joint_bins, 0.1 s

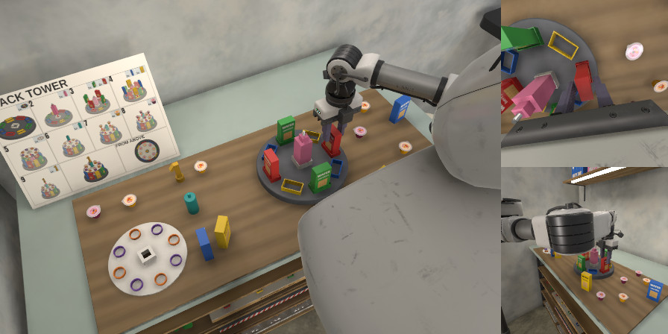R joints 80 95 -87 116 -84 91 36, 647 -160 99, 0 0 -100, 1 -100 0, 34. Torso joints 604. Base. Camera 82 297 862, 58 -22 -78, -42 -91 -6

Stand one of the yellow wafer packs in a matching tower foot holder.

128 130 131 127 131 130 126 79 128 128 128 128
